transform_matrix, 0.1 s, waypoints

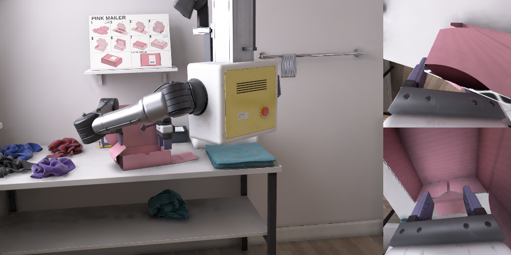R 514 -53 76, 0 0 -100, 95 -32 0, 62. L 598 186 115, 1 0 -100, -32 -95 0, 72. Base. Camera -1128 1145 591, 75 -63 -21, -64 -76 -3
right matrix: 0.318 0.948 0.001 0.514 0.948 -0.318 0.002 -0.053 0.002 0.000 -1.000 0.076; gripper: 0.062
left matrix: 0.947 -0.320 0.009 0.598 -0.320 -0.947 -0.003 0.186 0.009 0.000 -1.000 0.115; gripper: 0.072
base: 0.000 0.000 0.000

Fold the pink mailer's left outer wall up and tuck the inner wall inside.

right matrix: 0.319 0.948 -0.001 0.513 0.948 -0.319 -0.002 -0.055 -0.002 -0.001 -1.000 0.068; gripper: 0.065
left matrix: 0.947 -0.322 0.008 0.580 -0.322 -0.947 -0.002 0.149 0.008 0.000 -1.000 0.096; gripper: 0.069
